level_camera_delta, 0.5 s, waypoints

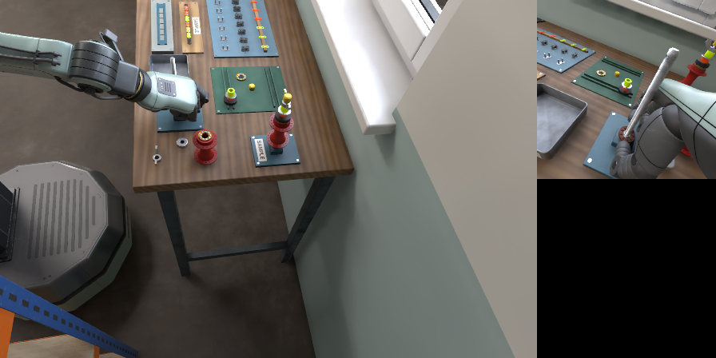R -134 654 588, -4 95 31, 98 -2 18, 22, tips 22 28 129, 22 85 130, 8 53 90, -13 48 80. Base. Camera 1467, 11 85 52, 99 -13 0

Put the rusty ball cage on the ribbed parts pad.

R500500500500500500486t500511500i501490501m500500499r500500500 B500500500
